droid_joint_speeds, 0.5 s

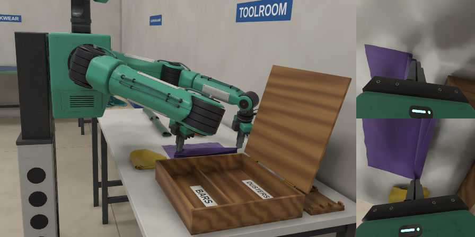R joints 71 40 -93 123 71 -71 -119, 434 -79 917, -1 24 -97, 39 -89 -22, 2. L joints 80 -15 -99 34 81 -88 -130, 703 -89 919, 1 23 -97, -2 -97 -23, 2. Torso joints 705. Base. Camera 42 -1366 1378, 28 93 -24, 96 -27 4

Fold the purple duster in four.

[0.06, 0.04, -0.04, 0.02, 0.06, -0.02, -0.01, 0.98, -0.09, -0.09, 0.35, -0.16, -0.32, -0.09, -0.09, 1.00, -0.002, 0.000, 0.000, 0.000]
